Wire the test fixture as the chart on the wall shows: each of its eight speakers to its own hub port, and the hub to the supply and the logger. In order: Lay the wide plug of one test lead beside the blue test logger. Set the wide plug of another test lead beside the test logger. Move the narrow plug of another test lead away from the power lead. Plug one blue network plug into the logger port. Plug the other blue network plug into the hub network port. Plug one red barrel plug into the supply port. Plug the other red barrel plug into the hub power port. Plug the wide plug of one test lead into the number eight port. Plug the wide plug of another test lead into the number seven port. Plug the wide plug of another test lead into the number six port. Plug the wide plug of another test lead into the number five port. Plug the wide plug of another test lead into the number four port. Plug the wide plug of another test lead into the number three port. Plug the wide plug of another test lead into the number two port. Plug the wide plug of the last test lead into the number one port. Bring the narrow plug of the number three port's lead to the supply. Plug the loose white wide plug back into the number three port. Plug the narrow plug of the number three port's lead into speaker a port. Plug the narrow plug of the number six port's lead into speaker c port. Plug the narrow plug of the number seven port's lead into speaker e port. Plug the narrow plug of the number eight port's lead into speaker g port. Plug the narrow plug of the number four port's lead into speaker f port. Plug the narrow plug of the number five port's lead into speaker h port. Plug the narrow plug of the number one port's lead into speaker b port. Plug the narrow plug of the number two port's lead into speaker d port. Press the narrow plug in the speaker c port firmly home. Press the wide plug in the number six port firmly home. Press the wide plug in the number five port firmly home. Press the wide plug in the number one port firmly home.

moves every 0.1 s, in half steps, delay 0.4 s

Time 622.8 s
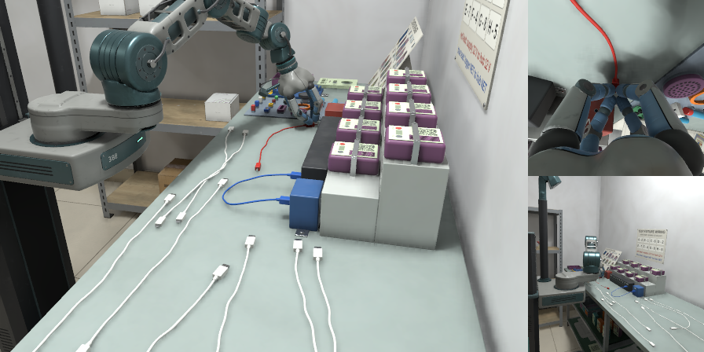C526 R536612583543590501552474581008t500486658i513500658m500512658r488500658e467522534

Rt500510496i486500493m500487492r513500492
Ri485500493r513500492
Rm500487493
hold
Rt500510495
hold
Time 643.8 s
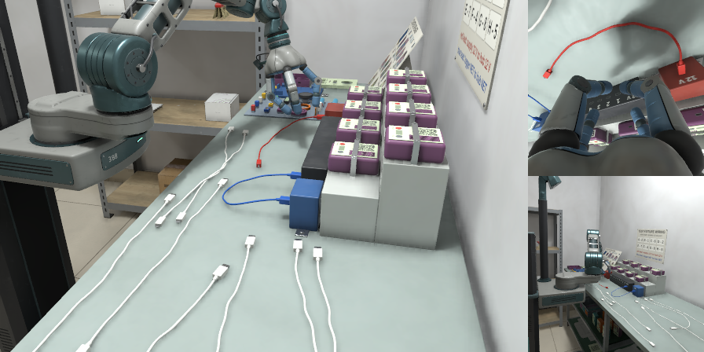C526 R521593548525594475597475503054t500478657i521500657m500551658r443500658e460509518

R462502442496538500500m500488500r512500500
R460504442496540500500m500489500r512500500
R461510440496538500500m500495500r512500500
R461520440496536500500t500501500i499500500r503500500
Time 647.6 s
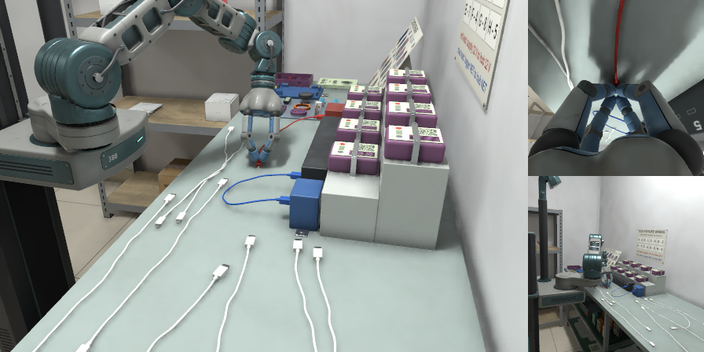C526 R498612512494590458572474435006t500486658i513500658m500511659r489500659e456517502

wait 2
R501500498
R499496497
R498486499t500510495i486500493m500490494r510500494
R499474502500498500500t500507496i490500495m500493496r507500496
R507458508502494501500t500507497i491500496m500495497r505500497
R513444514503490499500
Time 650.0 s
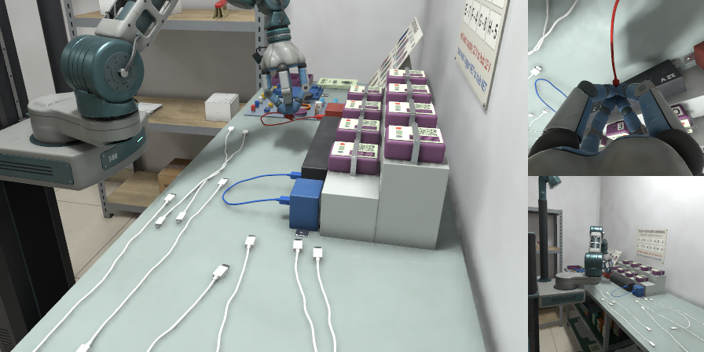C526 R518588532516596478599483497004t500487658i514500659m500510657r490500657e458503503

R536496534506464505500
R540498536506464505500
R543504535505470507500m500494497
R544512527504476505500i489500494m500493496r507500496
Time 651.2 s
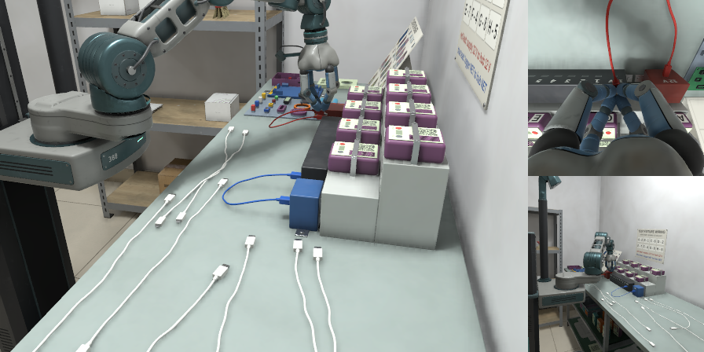C526 R540591548513599497585491552003t500488658i514500659m500510657r490500658e474513508

R502506501t500507497i488500494m500492496r508500496
Rt500508496i487500494m500491496r509500495
Rt500509496i486500493m500490495r510500495
Rt500510495i485500492m500489494r511500494
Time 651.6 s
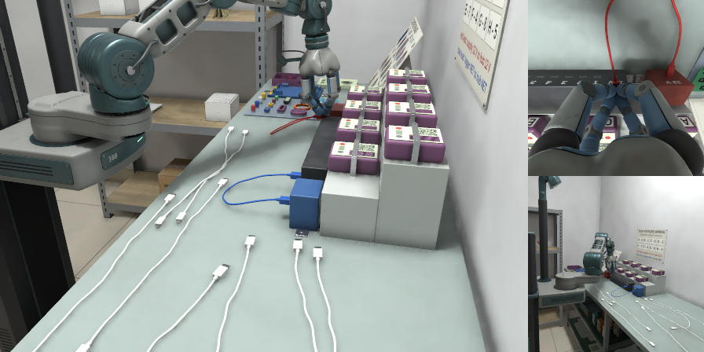C526 R540594547513599497585490552004t500487658i514500659m500510657r490500658e475514508

Rt500497500i502500500r512500494
Rm500489494
Rt500497500
Rt500497500i502500500
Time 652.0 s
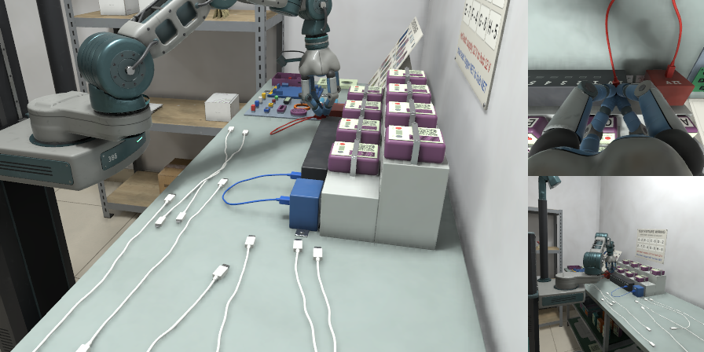C526 R540594547513599497585490552004t500487658i514500659m500510657r490500657e475514508

Rt500497500i502500500
Rt500497500i502500500
Rt500497500i502500500
hold
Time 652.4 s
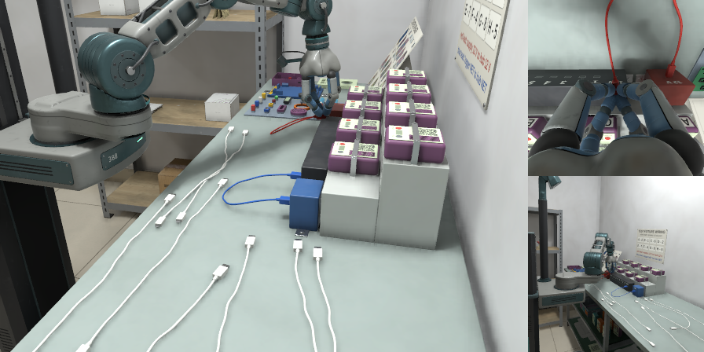C526 R540594547514599497585490552006t500484658i515500658m500510657r490500657e475514508

hold
Rt500497499i502500500
Ri502500500
Rt500497499i502500500
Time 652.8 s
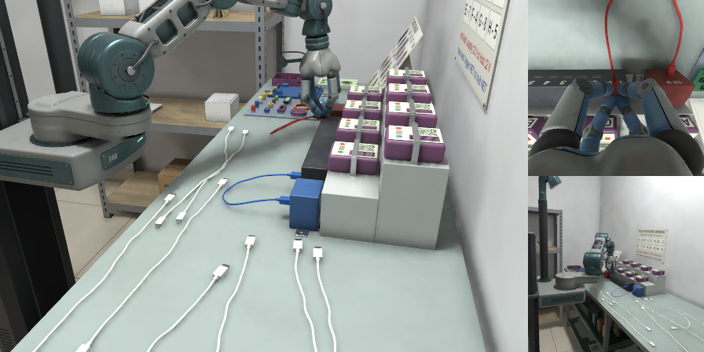C526 R540594548514599497585490552010t500481658i517500658m500510657r490500657e475515508

Rt500495501i502500500
Rt500495501i502500500
R497502501498500495500i502500500
R497502501497500489500t500499500i502500500
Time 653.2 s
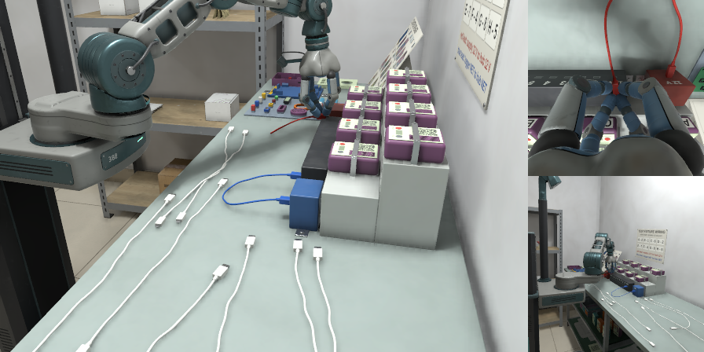C526 R540594548514599497585490552013t500478657i519500658m500510657r490500657e475515508

R495504502495500479500i502500500
R493506501492500471500i502500500
R491506500490500466500i502500500
R493506501491500464500i502500500
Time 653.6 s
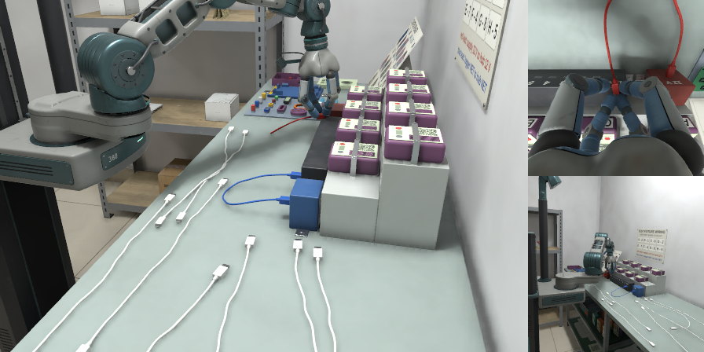C526 R540594548517598496584487552017t500473658i521500658m500510657r490500657e473514509

R493506501491500464500i502500500
R493506501490500466500i502500500e463510515
R495504502493502474500i502500500
R497504501495502484500i502500500
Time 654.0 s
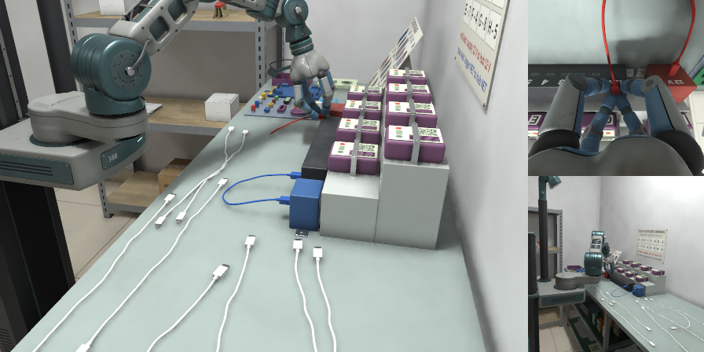C526 R539595548536593491580473553017t500473658i523500658m500510657r490500657e467511510

R500502500497500492500
Ri501500499
hold
hold
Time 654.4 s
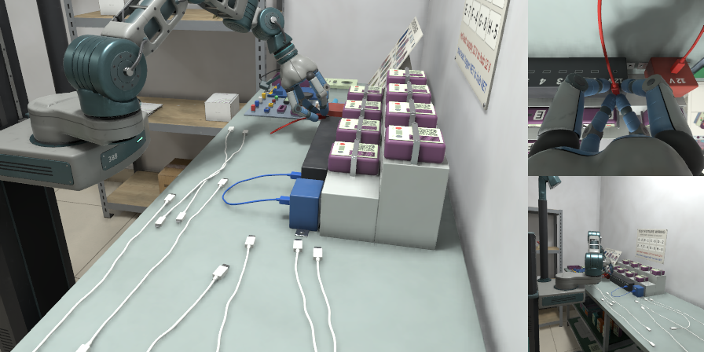C526 R539596548556582486573459555017t500473658i526500658m500510657r490500657e459512513

Rt500505500i495500500m500496500r499500500
hold
Rt500505500i495500500m500496500
Rt500506500i495500500
Rt500500499i495500500
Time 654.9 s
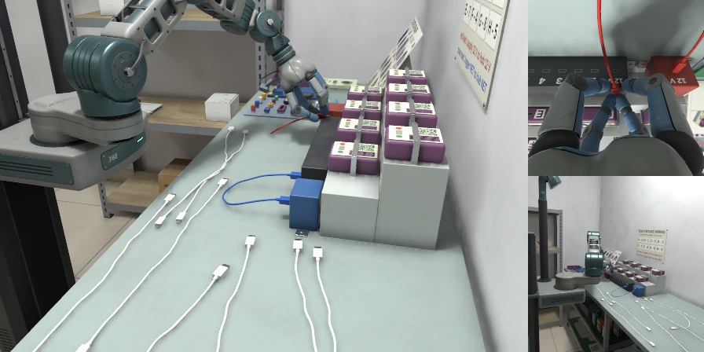C526 R539596548557581486572458555017t500474658i526500657m500510657r490500658e458512513

Ri495500500
Rt500510495i486500493m500482490r516500491
R498500499t500521490i473500483m500469479r530500480
R493498501t500527484i464500473m500460467r539500469
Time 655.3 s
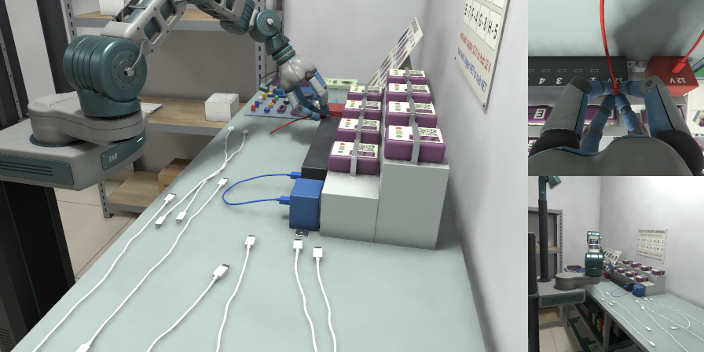C526 R539595548557581486572458555011t500480658i520500658m500510659r487500659e458512513

R486496502t500523487i468500477m500463471r534500474
R482494504t500517492i476500485m500470479r527500482
R479492505
R479494505
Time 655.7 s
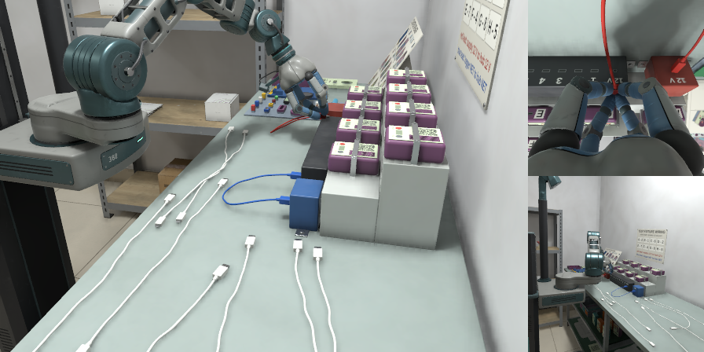C526 R538595548557581486572458555007t500482656i516500657m500508658r491500657e458512513

R482496504r527500481
R489498503
hold
hold
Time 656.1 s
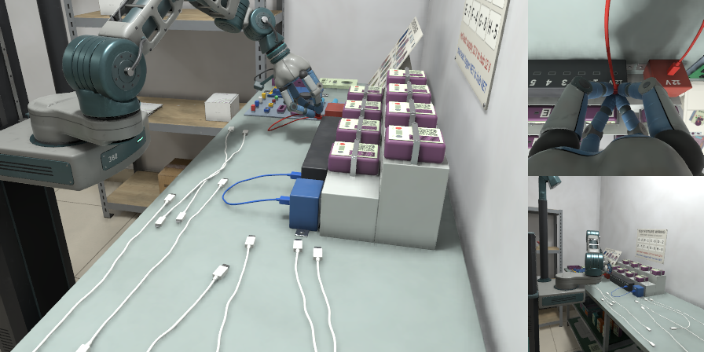C526 R534594549557581486572458555007t500482656i517500657m500508658r490500657e455511513

hold
Rt500516492i476500484m500507500r493500500
hold
Ri475500484m500512504r484500506
Rm500516505r484500505
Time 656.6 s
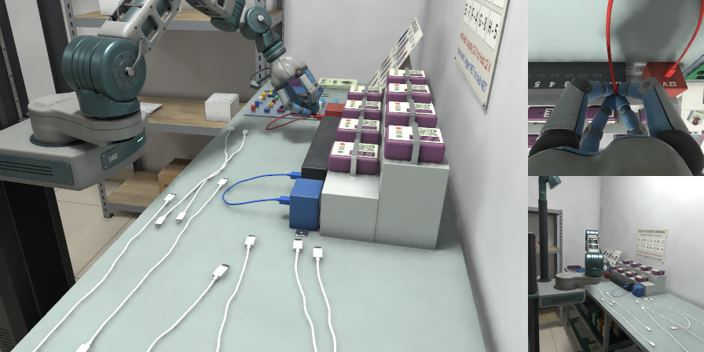C526 R533594549557581486572458555007t500482656i517500657m500508658r490500657e455510513

Rm500516505r484500505
Rm500516504r484500503
Rm500517503r483500503
Rm500517502r483500502
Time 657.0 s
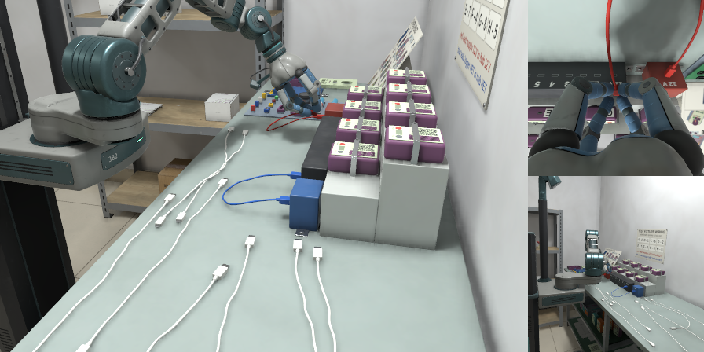C526 R533594549557581486572458555018t500482656i517500656m500520661r476500661e455510513

Rm500517501r483500501
Rm500517501r483500500
Rm500517500r483500499
hold
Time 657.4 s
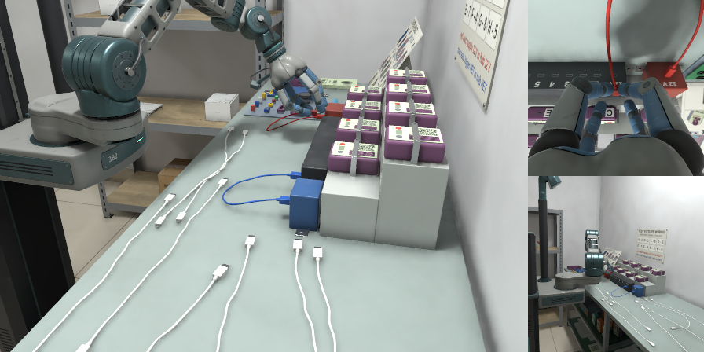C526 R533594549557581486572458555038t500482656i517500656m500540666r457500665e455510513

R497498501
R492500503
R485502503
R477508506499500497500
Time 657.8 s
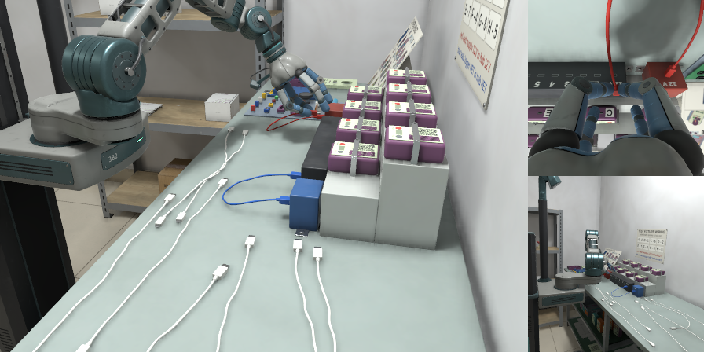C526 R533594549557581486572458555056t500482656i517500656m500557666r439500665e455510513

R470514507498502495500
R467526508499504493500
R470536507497504492500
R477540506497504489500
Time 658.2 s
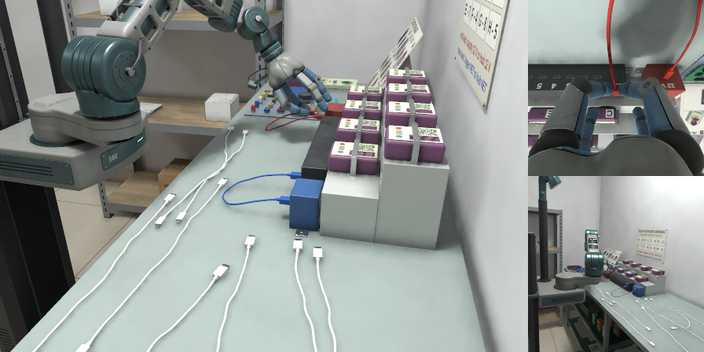C526 R530594550557581486572458555060t500482656i517500656m500561666r435500664e454510513

R479540505497506489500
R487530503497504492500
R492518503498502495500
R496510500
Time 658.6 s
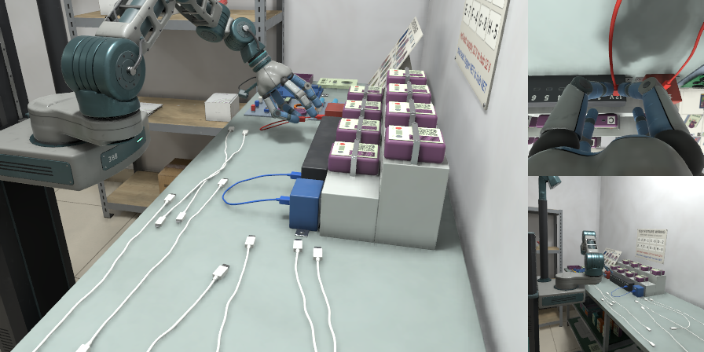C526 R524600551561577484571455554060t500482656i517500656m500561666r435500664e450512516

hold
hold
hold
Rm500506497r489500497
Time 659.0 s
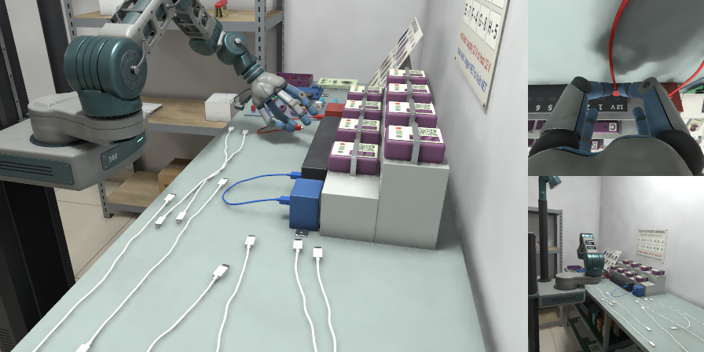C526 R522606552565574481570452553060t500482656i517500656m500561666r435500664e448517522

hold
Rm500506497r489500497
Rm500506497r488500496
Rm500508497r488500496
Rm500509497
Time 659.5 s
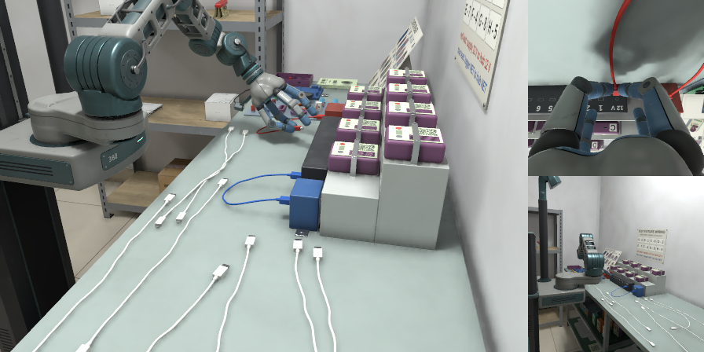C526 R522606552565574481570452553063t500482656i517500656m500564665r430500663e448517522

hold
hold
hold
R507500499499502497500
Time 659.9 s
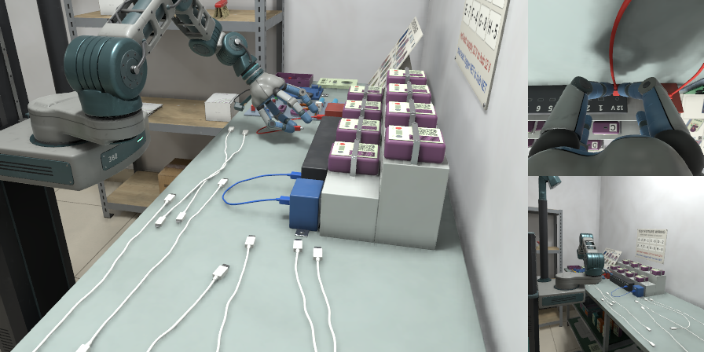C526 R522606552565574481570452553072t500482656i517500656m500574661r415500658e448517522

R515500497499504497500
R525502495499506497500
R533502492499506497500
R533502492498506499500
R529500492498504499500
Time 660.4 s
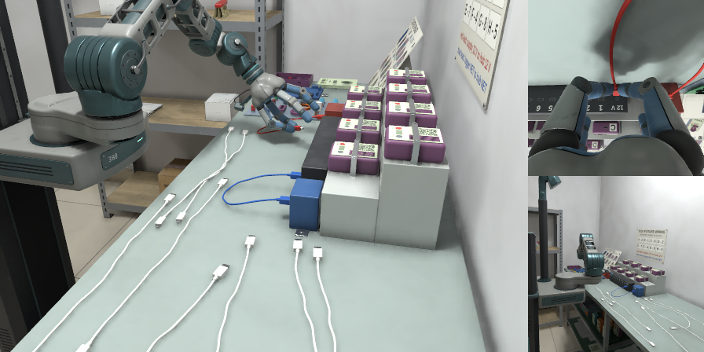C526 R523606552565573480570452552076t500482656i517500656m500577659r413500658e449518522

R518500496499502497500
R511500497
hold
hold
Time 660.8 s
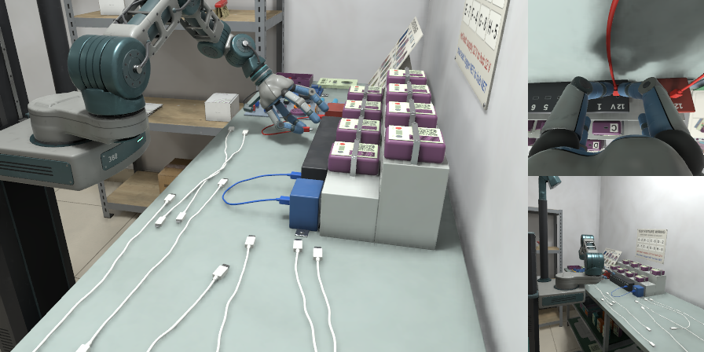C526 R528606550565572476572451550076t500482656i517500656m500577659r413500658e452520524

hold
R503498499
R505498498
R507500499
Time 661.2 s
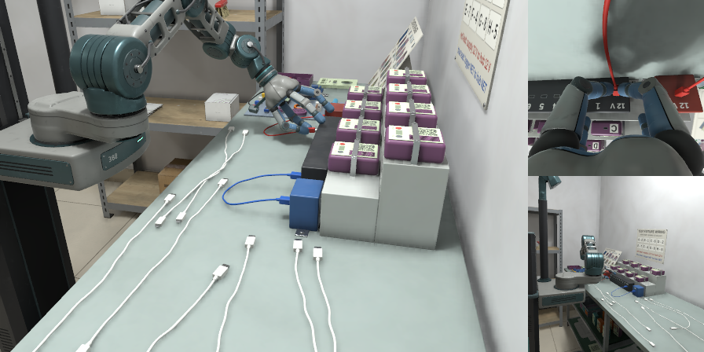C526 R531606550566571476572451549076t500482656i517500656m500577659r413500658e454520524

R507500499
R505500498
R505500498
hold
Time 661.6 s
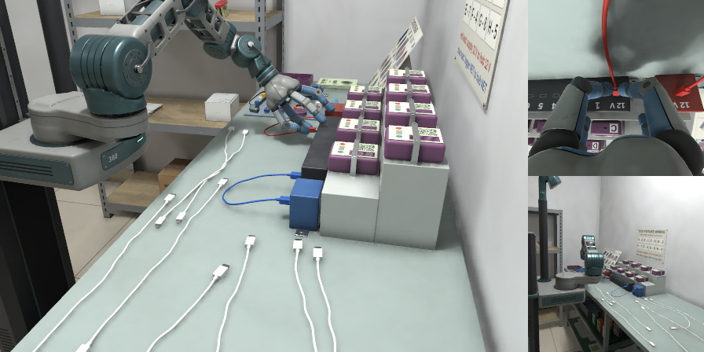C526 R532606549566571476572451549076t500482656i517500656m500577659r413500658e454521524

R504498497
hold
hold
Rm500506498
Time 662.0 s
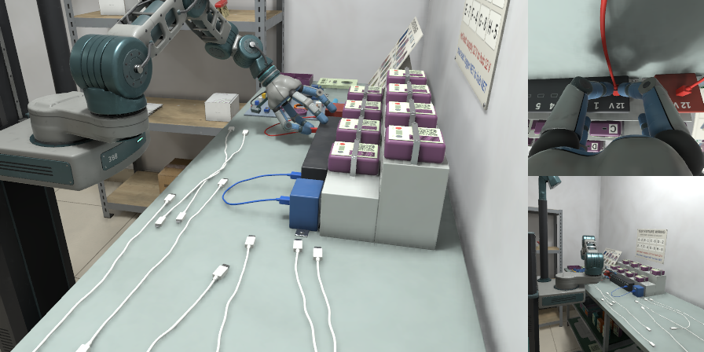C526 R533606549566571476572451549076t500482656i517500656m500577659r413500658e455521524

R504498497
R506498496
R510498494
R514498494500502500500
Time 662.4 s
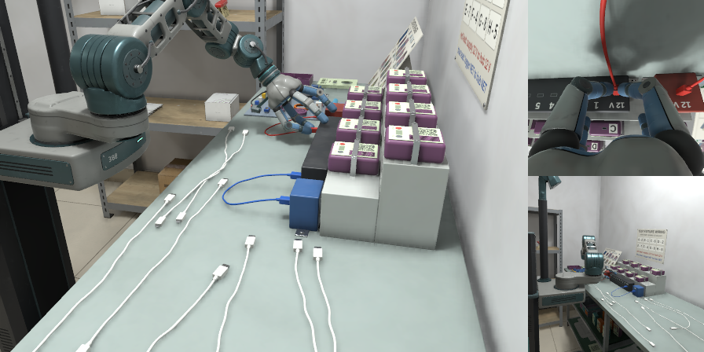C526 R533606549566571476572451550077t500482656i517500657m500578659r413500658e455521524

R517496493
R518498491e505508494
R519500489
R516500490
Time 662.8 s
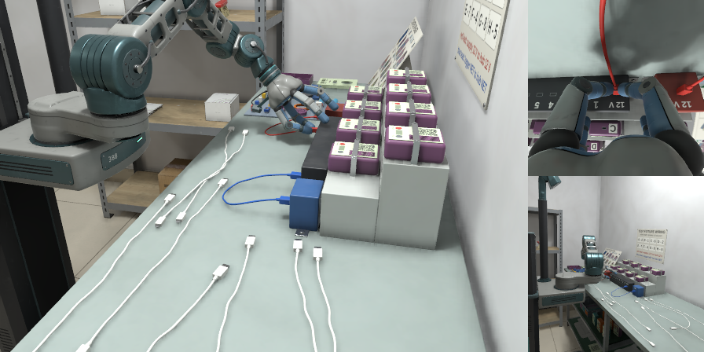C526 R534606549565572476572451550082t500482656i517500657m500583658r413500658e456520524

hold
hold
R511502492
R508502493
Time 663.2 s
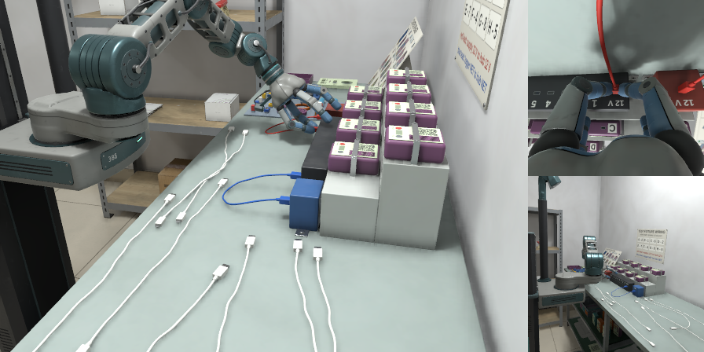C526 R535605549565572476572452549082t500482657i516500656m500583658r413500658e456521523

R505502494
R502500496
R500500496
R497502496
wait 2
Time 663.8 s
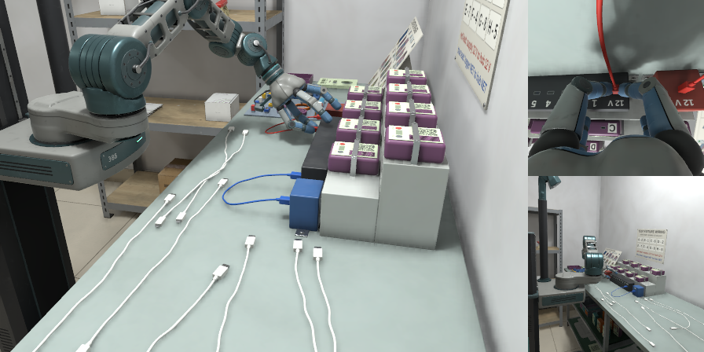C526 R535605549565572476572451549082t500482657i516500656m500583658r413500658e456521523

hold
Rt500489500i507500499
Rt500488499
Rt500489498i507500499
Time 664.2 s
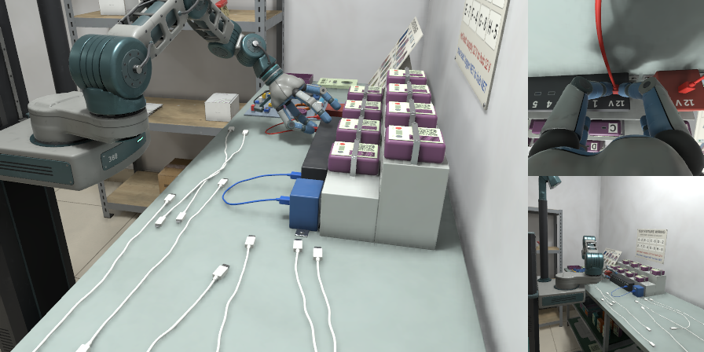C526 R535606549565572476572451549082t500482657i516500656m500583658r413500658e456521523

Rt500493500i508500500
Rt500501502i506500502
Rt500504502i503500502
Ri500500502
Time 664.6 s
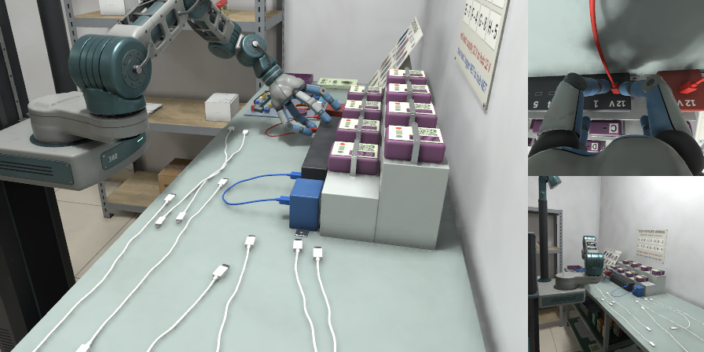C526 R535606548565571475572451549091t500472656i521500655m500583658r413500658e456521523

hold
hold
hold
R497494501
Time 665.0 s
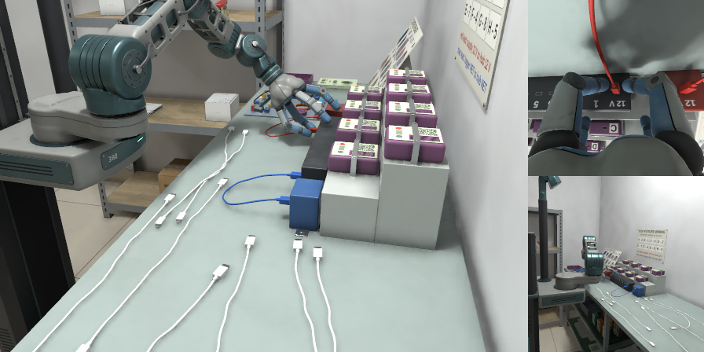C526 R535606549565571475572451549091t500473657i527500657m500583658r413500658e456521524

R497486501
R495478502504498506500
R495472502506496514500
R498468499509494527500
R501468498512492538500
R504468497516490544500
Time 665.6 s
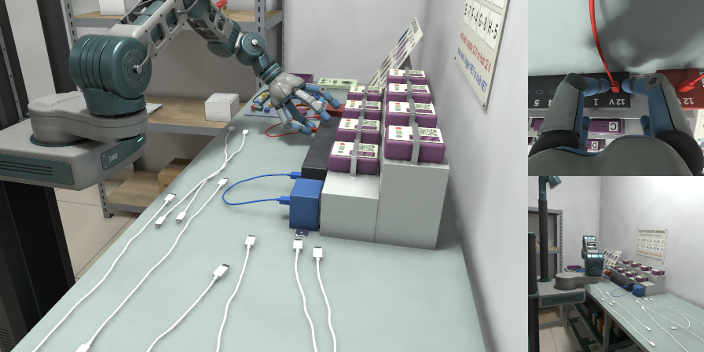C526 R534604549565571475572451549090t500473657i527500657m500583658r413500658e455520523

R504470497514488543500
R503478499511490535500
R504486502508494524500
R503492499504498513500
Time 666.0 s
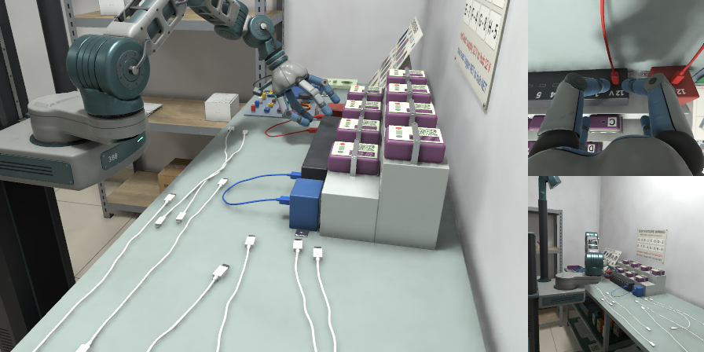C526 R533598549549586484579464550090t500473657i526500657m500583658r413500658e459511513

hold
hold
hold
R497502501498500495500
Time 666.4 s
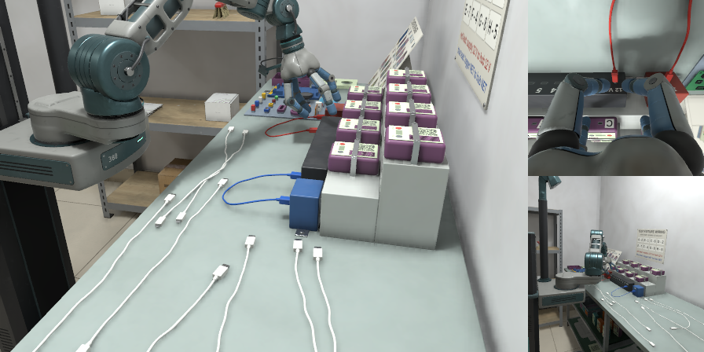C526 R533594549530595493582478552090t500473657i526500657m500583658r413500658e464510509

R495504502497500487500
R489508503493500478500
R486510502492500471500
R482512504491500464500
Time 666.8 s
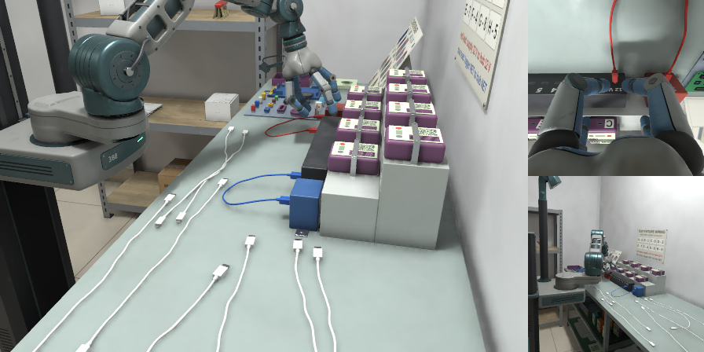C526 R534594549529595493583478552090t500473657i526500657m500583658r413500658e464509509

R482512504491500461500e456516525
R485514503490500463500
R487518503492500467500
R492526503495500475500
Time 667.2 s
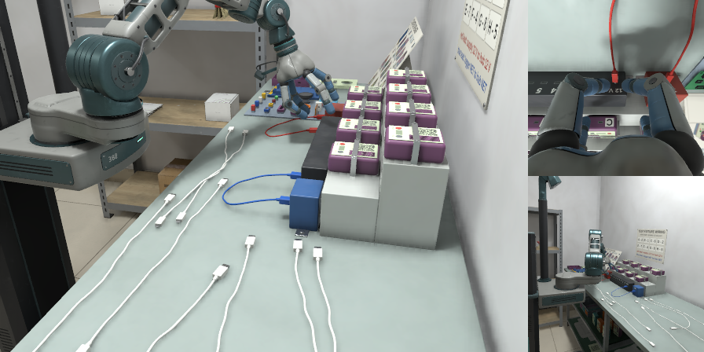C526 R532596550545589489578467553090t500473657i526500657m500583658r413500658e457509512

R496534500495500484500
R500536500
R504532500
R505520498
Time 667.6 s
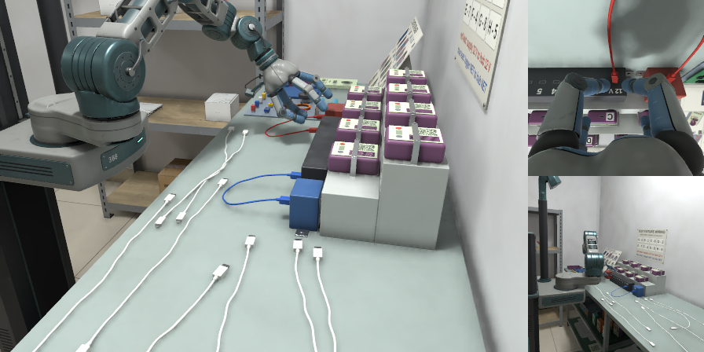C526 R529599550565574484568452556090t500473657i526500657m500583658r413500658e451514517

R503512499
hold
R500502500
hold
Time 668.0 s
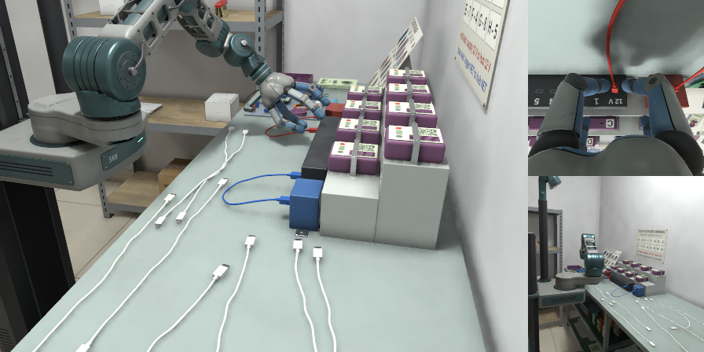C526 R530605550569570483565450557090t500473657i526500657m500583658r413500658e451518520

hold
R499502497
hold
R499502497
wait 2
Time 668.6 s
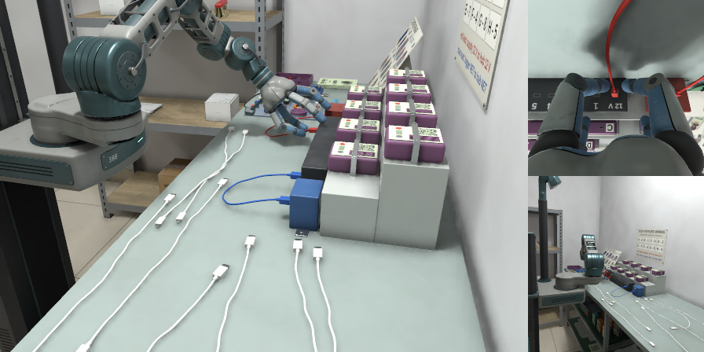C526 R530606550569570483565450557090t500473657i526500657m500583658r413500658e452519520

hold
Rt500512501i493500501
hold
Rt500510500i493500501
Ri492500499
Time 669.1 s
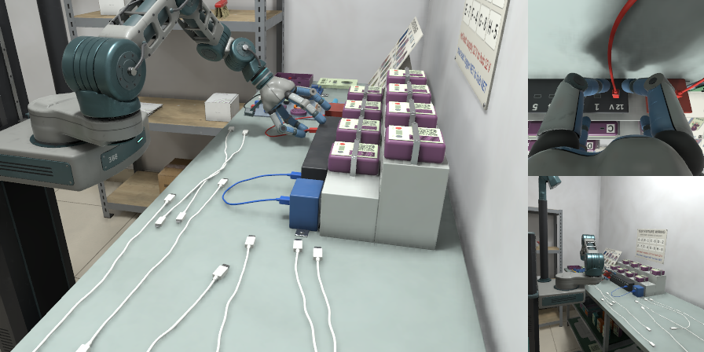C526 R530607550569570483565450557090t500473657i526500657m500583658r413500658e452519520

hold
hold
Rt500501499i494500499
Ri492500498
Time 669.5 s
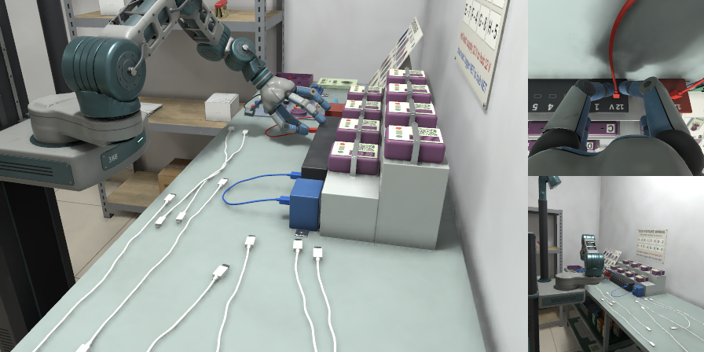C526 R530607550569570483565450557078t500486658i518500658m500583658r413500658e452519520

Rt500502499i491500498
Ri490500496
Rt500503499i490500495
Rt500504499
hold
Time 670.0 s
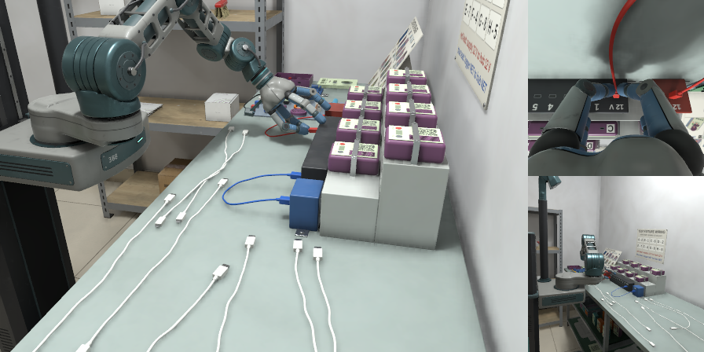C526 R530607550569570483565450557078t500486658i515500658m500583658r413500658e451519520

hold
R504498500
R507498499
R510498498
R513498496
R518496496
R519496494t500501499i501500499
